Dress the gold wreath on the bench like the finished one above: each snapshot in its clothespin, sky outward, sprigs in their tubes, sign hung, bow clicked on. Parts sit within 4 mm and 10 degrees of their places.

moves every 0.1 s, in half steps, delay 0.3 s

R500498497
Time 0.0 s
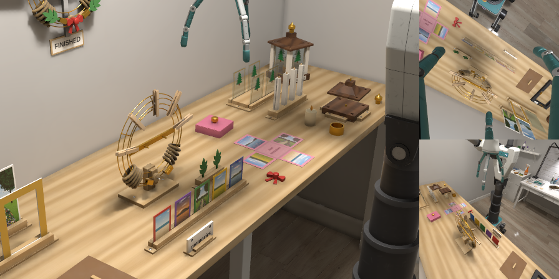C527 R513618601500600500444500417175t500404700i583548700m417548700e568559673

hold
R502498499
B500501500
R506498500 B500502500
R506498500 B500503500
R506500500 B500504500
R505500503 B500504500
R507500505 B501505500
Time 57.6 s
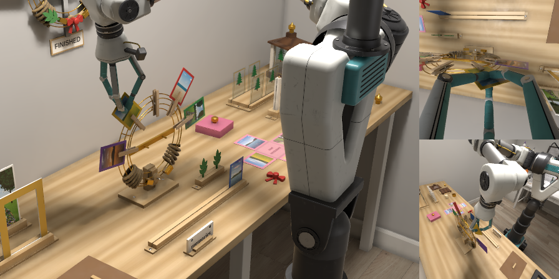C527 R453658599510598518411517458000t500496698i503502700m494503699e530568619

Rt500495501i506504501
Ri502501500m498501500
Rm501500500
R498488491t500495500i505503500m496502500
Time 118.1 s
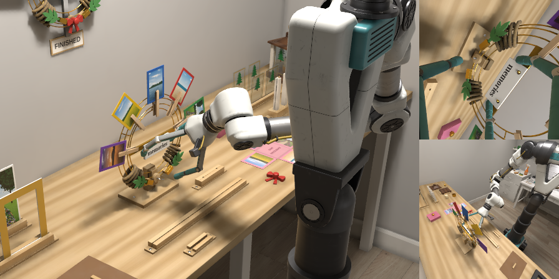C527 R475702620441569541445428541112t500438699i554531700m446531699e608653596

R500500497
hold
hold
Rm511497500
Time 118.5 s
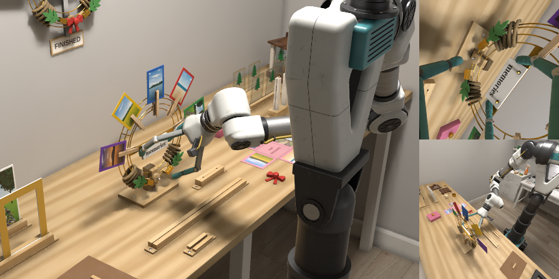C527 R474702620441569541445428541112t500438699i554531700m446531699e607654596

hold
Rm512497500
Rt500494500i494501500m506501500
Rt500492500i497502500m504502500
Ri498503500m503503500
Rm502502501
Ri499501501m501501501
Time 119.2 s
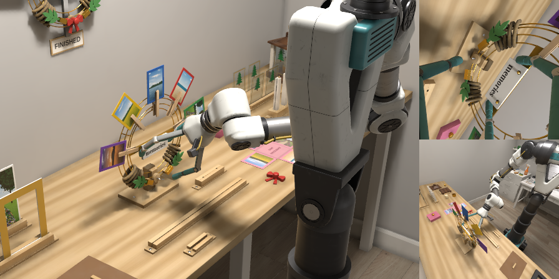C527 R474702620441569541445428541113t500437700i554532699m446531699e607654596

Ri500501501m500501501
Ri500501500m499500500
Ri501500500m498500500
R509496492i502500500
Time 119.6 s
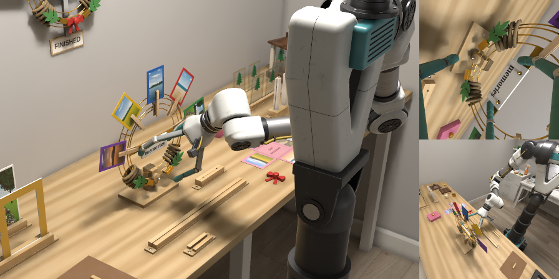C527 R474702620441569541445428541121t500431699i555535700m445535700e607654596

R525496480i503500500m497500500
R546498470502496499500i503500499m497500499
R569502466502490496500
R581504480502480490500i501500500
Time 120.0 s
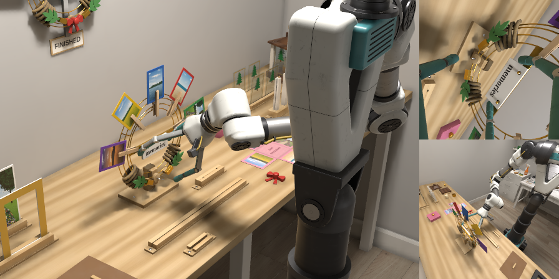C527 R474702620441569541445428541122t500431699i557535700m443535700e607654596

R582506500504468486500
R578508519504460483500t500506500i494496500m505497500e573374583
R576510529504456480500t500511500i490494500m510494500
R576510532504456480500t500512500i490494500m511494500
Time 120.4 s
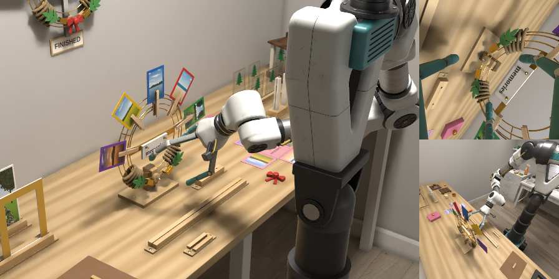C527 R484703615440570539441429538126t500431699i560535699m440535699e617649596

R576512532503454479500t500512500i489494500m511494500
R575512530503454479500t500512500i490494500m511494500
R573510532503454479500t500512500i490494500m511494500
R573510532503454479500t500512500i490494500m510494500
